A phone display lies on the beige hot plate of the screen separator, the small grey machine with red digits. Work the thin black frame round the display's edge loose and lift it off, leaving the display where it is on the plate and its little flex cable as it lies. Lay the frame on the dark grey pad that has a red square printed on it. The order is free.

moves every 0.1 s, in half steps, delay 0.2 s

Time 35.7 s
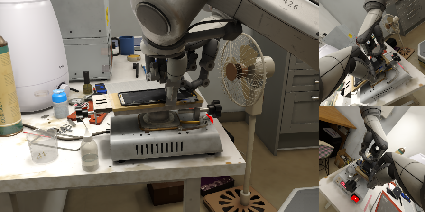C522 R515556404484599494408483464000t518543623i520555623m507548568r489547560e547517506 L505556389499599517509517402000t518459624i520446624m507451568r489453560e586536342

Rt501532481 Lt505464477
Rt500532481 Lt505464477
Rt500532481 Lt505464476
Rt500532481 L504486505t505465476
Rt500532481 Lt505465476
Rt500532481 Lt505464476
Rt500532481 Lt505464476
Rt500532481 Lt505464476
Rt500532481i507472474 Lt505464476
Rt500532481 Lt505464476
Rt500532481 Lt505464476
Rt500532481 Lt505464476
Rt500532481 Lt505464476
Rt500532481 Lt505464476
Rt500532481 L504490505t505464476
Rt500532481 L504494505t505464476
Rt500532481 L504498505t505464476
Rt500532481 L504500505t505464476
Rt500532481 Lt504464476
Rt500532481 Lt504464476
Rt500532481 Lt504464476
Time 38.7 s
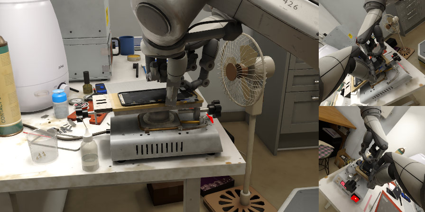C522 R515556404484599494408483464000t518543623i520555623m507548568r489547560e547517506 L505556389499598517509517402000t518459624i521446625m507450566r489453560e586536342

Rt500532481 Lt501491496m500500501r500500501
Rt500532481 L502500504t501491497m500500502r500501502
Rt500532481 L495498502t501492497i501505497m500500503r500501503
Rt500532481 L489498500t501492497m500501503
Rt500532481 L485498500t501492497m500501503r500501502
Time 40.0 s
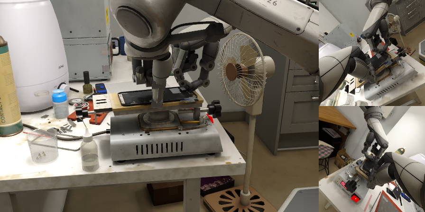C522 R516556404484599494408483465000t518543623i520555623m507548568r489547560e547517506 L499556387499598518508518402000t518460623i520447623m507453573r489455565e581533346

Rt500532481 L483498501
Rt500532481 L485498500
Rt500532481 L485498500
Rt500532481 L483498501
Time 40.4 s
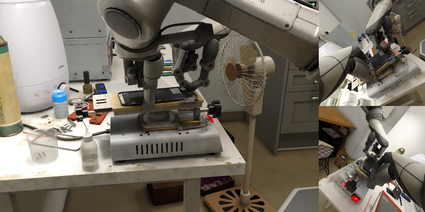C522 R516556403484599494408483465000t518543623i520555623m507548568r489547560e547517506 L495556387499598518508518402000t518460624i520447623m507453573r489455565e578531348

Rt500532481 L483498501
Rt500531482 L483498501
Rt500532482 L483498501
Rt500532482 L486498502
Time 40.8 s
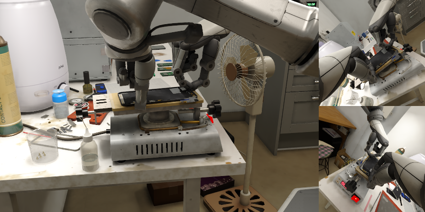C522 R516556403484599494408483465000t518543623i520555623m507548568r489547560e547517506 L492556386499598518508518402000t518460624i520447623m507453573r489455565e575529351

Rt500532482 L486498502
Rt500531481 L483498501
Rt500531481 L486498502
Rt500531481 L493498503
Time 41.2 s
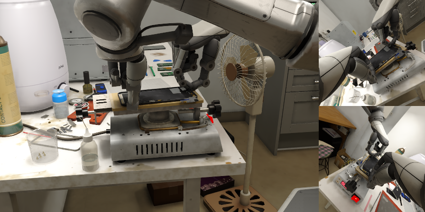C522 R516556403484599494408483465000t518543623i520555623m507548568r489547560e547517506 L488556385499598518508518402000t518460624i520447623m507453573r489455565e573526354

Rt500532482
Rt500532482 Lt501492497i501504498
Rt500531482 Lt501492497
Rt500531481 Lt501487495i501508495m500500501r500500501
Rt500531481 L501500506t503477489i504518488
Rt500531482 Lt504467481i506526479m500499499r500500499
Rt499531482 Lt505463478i507529475m500499497r500499497
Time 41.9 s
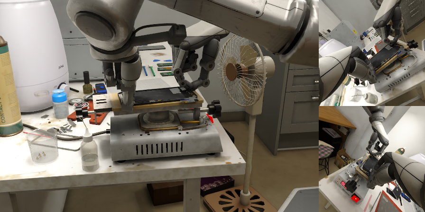C522 R516556403484599494408483465000t518543623i520555623m507548568r489547560e547517506 L487556385499598517508517402000t518460623i520447623m507453573r489455566e571524356

Rt499531482 Lt505463478m500500497
Rt499531481 L502502505t505463477m500500497r500499497
Rt499531481 Lt505463477m500499497
Rt499531481 Lt505463477r500499498
Rt499531481 Lt505463477
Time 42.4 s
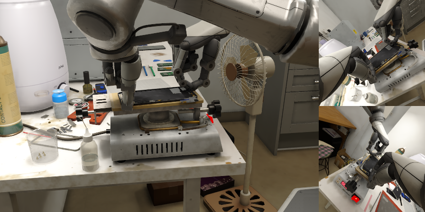C522 R516556403484599494408483465000t518543623i520555623m507548568r489547560e547517506 L486556385499598517508517402000t518459624i520447623m507452570r489454562e571524356

Rt499531482 Lt505463477
Rt499531482 Lt505463477
Rt499531481 Lt505463477
Rt499531481 L502500505t505463477
Rt499531481 Lt505463477
Rt499531481 Lt505463477
Rt499531481 Lt505463476
Rt499531481 Lt505463476
Rt499531481 Lt505463476i507528475
Rt499531481 L502496505t505463476
Rt499531481 L502494505t505463476
Rt499531482 L502490505t505463476
Rt499531482 L502488505t505463476i507528476
Rt499532481 L502486505t505463476
Rt499532481i507472473 L502484505t505463476
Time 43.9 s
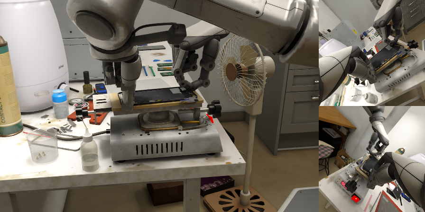C522 R516556403484599494408483465000t518543623i520555623m507548568r489547560e547517506 L487556385499599517509517402000t518459624i520447624m507451568r489453560e571524356

Rt499532481 Lt505463475
Rt499532481 Lt505463475
Rt499532481 Lt505463475
Rt499532481 Lt505463475
Rt499532481 Lt505463475
Rt499532481 Lt505463475
Rt499531481 Lt505463475
Rt499531481 Lt505463475
Rt499532482 Lt505463475
Rt499532482 Lt505463475
Rt499532482 Lt505463475
Rt499531481 Lt505463475
Rt499532481 Lt505463475i507528476
Rt499532481 Lt505463474
Rt499532482 Lt505463474
Rt499532482 L502490505t505463474
Rt499532482 L502494505t505463474
Rt499531481 L502498505t505463474
Rt499531481 L501500506t505463474
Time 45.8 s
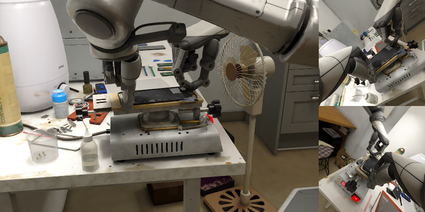C522 R516556403484599494408483465000t518543623i520555623m507548568r489547560e547517506 L487556385499598517508517402000t518459624i520447624m507451568r489453560e571524356

Rt499531481 Lt505463474
Rt499531482 Lt505463474
Rt499531482 Lt505463474
Rt499531482 Lt505463474
Rt499531482 Lt505463474
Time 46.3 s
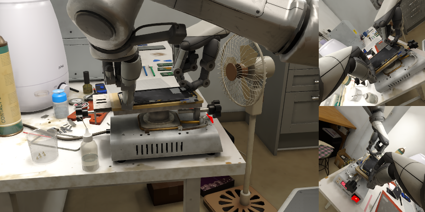C522 R516556403484599494408483465000t518543623i520555623m507548568r489547560e547517506 L487556385499598517508517402000t518459624i520447624m507451568r489453560e571524356

Rt499531482 Lt505463474
Rt499531482 Lt505463474i507527477
Rt499531482 Lt505463474
R502500504t499531482 Lt505463474
Rt499531482 Lt505463474
Rt499531482 Lt505463474
Rt498531482 Lt505463474
Rt498531482 Lt505463474
Rt497528484i506474476 Lt505463474
Rt496523488i505477481m500501499r500500499 Lt505463474
Rt495518492i504482486 Lt505463474
Rt496512495i503487491 Lt505463474
Rt497509496i502491494 Lt505463474
Rt497507497i501493495 Lt505463474i506527478
Rt498506497i501495496 Lt505463474
Rt498505498i501496497m500499501r500500501 Lt505463474
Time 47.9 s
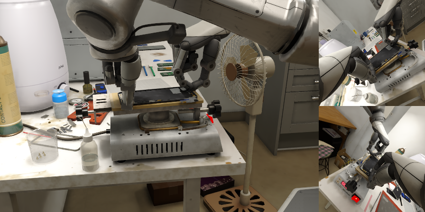C522 R516557403484599494408483464000t518542623i520556623m507549567r489547559e547517506 L486556385499598517508517402000t518459624i520447624m507451568r489453560e571524356

Rt499503499i500499499m500499502 Lt505463474
R501498502t499503499m500499503r500499503 Lt505463474
R500498496t499503499i500498499m500499504r500498504 Lt505463474
R502498490t500504499i500499500m500499504 Lt505463473
R504498485r500499502 Lt505463473
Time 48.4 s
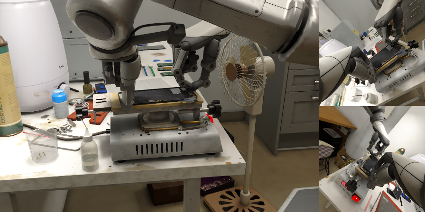C522 R516557403484599494408483464000t518542623i520556623m507548569r489546562e547517506 L486556385499598517508517402000t518459624i520447624m507451568r489453560e571524357

R504498485t501505498r500500501 Lt505463473
R504498485r500500501 Lt505463473
R504498485m500500501 Lt505463473
R503498483 Lt505463473
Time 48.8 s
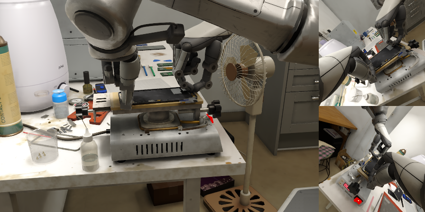C522 R516557400484599494408483464000t518542623i520556623m507547572r489545564e547517503 L486556385499598517508517402000t518458624i520447624m507451568r489453560e571524357

R504498485 Lt505463473
R504498485 Lt505463473
R505498487 Lt505463473i506527478
Lt505463473
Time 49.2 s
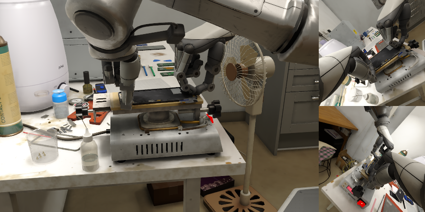C522 R517557397484599494408483464000t518542623i520556623m507547573r489545565e548517499 L486556385499598517508517402000t518458624i520447624m507451568r489453560e571524357

R502498499 Lt505463473
Lt505463473
Lt505463473
Lt505463473
Lt505463473
R501500502 Lt505463473
Lt505463473
Lt505463473i506527479
Lt505463473
Lt505463473
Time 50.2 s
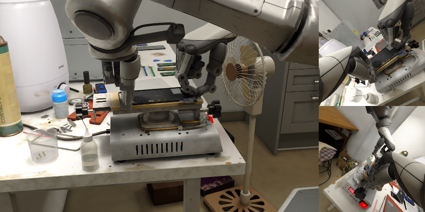C522 R517557395484599494408483464000t518542623i520556623m507547573r489545565e548517497 L486556385499598517508517402000t518458624i520447624m507451568r489453560e571524357

Lt505463473
Lt505463473
Lt505463473
Lt505463473
Lt505463473
Lt505463473
Lt505463473
Lt505463473
Lt505463473
Lt505463473
Lt505463473
R502500504 Lt505463473
R500500509 Lt505463473
R498500516 Lt505463473
R497500519 Lt505463473
R496500520e497498517 Lt505463473
R496500520e496494515 Lt505463473i506526480
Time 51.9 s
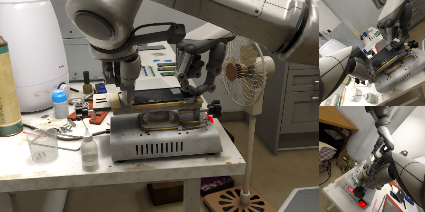C522 R517557396484599494408483464000t518543622i520557623m507547573r489545565e548517499 L486556385499598517508517402000t518458624i520447624m507451568r489453560e571524357

R496500520e497498512 L504500505t505463473
R496500520 Lt505463473
R496500521 Lt505463473
R496500521 Lt505463473
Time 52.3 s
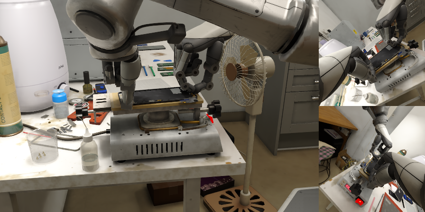C522 R517557400484599493408483464000t518543622i520556623m507547573r489545565e547517502 L486556385499598517508517402000t518458624i520447624m507451568r489453560e571524357

R496500520 Lt505463473
R497500519 Lt505463473
R497500517 Lt505463473
R499500512 Lt505463473
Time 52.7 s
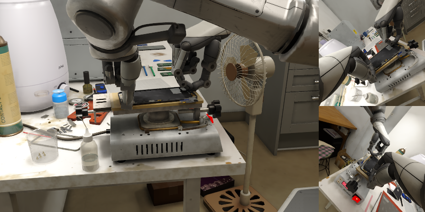C522 R516557403484599493408483464000t518543622i520557623m507547573r489545565e547517505 L486556385499598517508517402000t518458624i520447624m507451568r489453560e571524356

R499500507 Lt505463473
Lt505463473
Lt505463473
Rt501508497i501494497r500500501 Lt505463473
Rt502518492i503485491 Lt505463473
R500502504t504528484i506476482m500501499r500500499 Lt505463473
Rt504532481i506473478m500501497r500501497 Lt505463473
Rt504532481 Lt505463473
Rt504532481m500500497r500501497 L502500505t505463473
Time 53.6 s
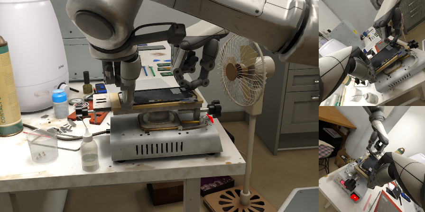C522 R516557405484599494408483464000t518543622i520556623m507547573r489545566e547517507 L486556385499598517508517402000t518458624i520447624m507451568r489453560e571524356

Rt504532481m500501497r500501497 Lt505463473
R499500503t504531481 Lt505463473
Rt504531481 Lt505463473
R499502503t504531481 Lt505463473
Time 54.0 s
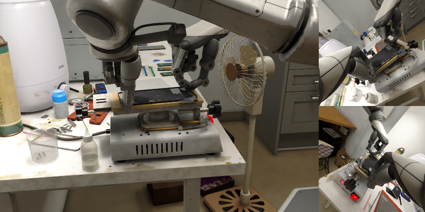C522 R516557405484599494408483464000t519544622i520557623m507548569r489546561e547517507 L486556385499598517508517402000t518458624i520447624m507451568r489453560e571524356

Rt504532481i506472478 Lt505463473
Rt504532481 Lt505463473
Rt504532481 Lt505463473
Rt504532481 Lt505463473
Rt504532481 Lt505463473
Rt504532481 Lt505463473
Rt504532481 Lt505463473
R499500503t504532481 Lt505463473
R499498503t504532481 Lt505463473
R499494503t504532480 Lt505463473
R499492503t504532480 Lt505463473
R499490503t505532480 Lt505463473
R499488503t505532480 Lt505463473
R499486503t505532480 Lt505463473
Rt505532480 Lt505463473
Rt505532479 Lt505463473
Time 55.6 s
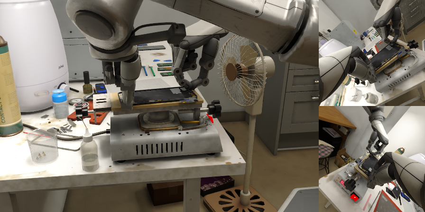C522 R516556405485599494408484464000t518544623i520556624m507549568r489547560e547517507 L486556385499598517508517402000t518458624i520447624m507451568r489453560e571524356

Rt505532479 Lt505463473
Rt505532479 Lt505463473
Rt505532479 Lt505463473
Rt505532479 Lt505463473
Rt505532479 Lt505463473
Rt505532479 Lt505463473
Rt505532479 Lt505463473
Rt505532479 Lt505463473
Rt505532479i507473476 Lt505463473
Rt505532479 Lt505463473
Rt505532479 Lt505463473
Rt505532479 Lt505463473
Rt505532479 Lt505463473
Rt505532479 Lt505463473
Rt505532479 Lt504463473
Rt505532479 Lt504463473
Rt505532479 Lt504463473
Rt505532479 Lt504463473
Rt505532479 Lt504463473
Rt505532479 Lt504463473
Rt505532479 Lt504463473
Rt505532479 Lt504463473
Rt505532479 Lt504463473
Rt505532479 Lt504463473
Rt505532479 Lt504463473
Rt505532479 Lt504463473
Rt505532479 Lt504463473
Rt505532479 Lt504463473
Rt505532479 Lt504463473
Rt505532479 Lt504463473
Rt505532479 Lt504463473
Rt505532479 Lt504463473
Rt505532479 Lt504463473
Rt505532479 Lt504463473
Rt505532479 Lt504463473
R500490504t505532479 Lt504463473
R500494504t505532479 Lt504463473
R500498504t505532479 Lt504463473
R499500503t505532480 Lt504463473
Rt505532480i507473477 Lt504463473
Rt505532480 Lt504463473
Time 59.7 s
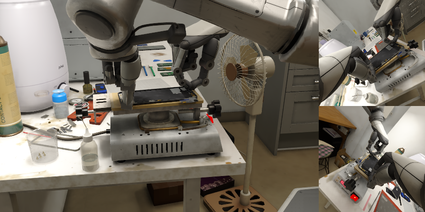C522 R516556405484599494408483464000t518543623i520556624m507549568r489547560e547517507 L486556385499598517508517402000t518458624i520447624m507451568r489453560e571524356

Rt505532480 Lt504463473
Rt505532480 Lt504463473
Rt504529482i506475480 Lt504463473
Rt504524486i505479484m500500499 Lt504463473
Rt503519490i504484489r500500499 Lt504463473
Rt502515493i502488492 Lt504463473
Rt502513494i502491494 Lt504463473
Rt502511495i501492495 Lt504463473
Rt502509496i499493495m500500501r500500501 Lt504463473
Ri500494496 Lt504463473
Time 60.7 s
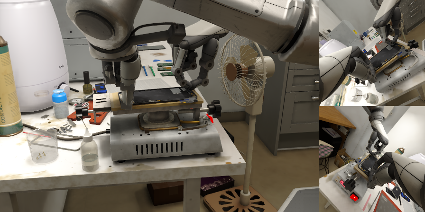C522 R515556405484599494408483464000t518543623i522556624m507549567r489547559e547517507 L486556385499598517508517402000t518458624i520447624m507451568r489453560e571524357

Rt502508497 Lt504463473
Ri501495497 Lt504463473
R500498500t502507497 Lt504463473
R501498497 Lt504463473
R502498495 Lt504463473
R504498494i501496498 Lt504463473
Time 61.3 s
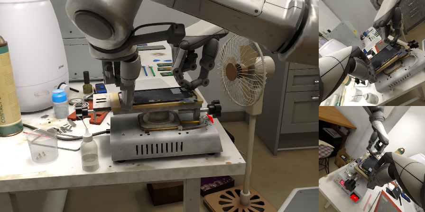C522 R515557404484599494408483464000t518542623i520556623m507549568r489547560e547517507 L486556385499598517508517402000t518458624i520447624m507451568r489453560e571524357

R503498492 Lt504463473
R503498492 Lt504463473
R503498492 L505500502t504463473
R504500489 Lt504463473
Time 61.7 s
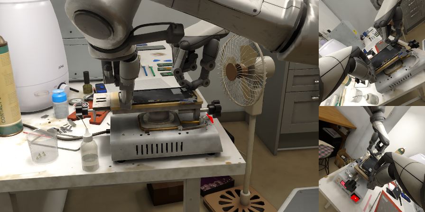C522 R516556404484599494408483464000t518541623i520555623m507549568r489547560e547517506 L486556385499598517508517402000t518458624i520447624m507451568r489453560e570524357

R504500489 Lt504463473
R504500489 Lt504463473
R503500488 Lt504463473
R503500488 Lt504463473
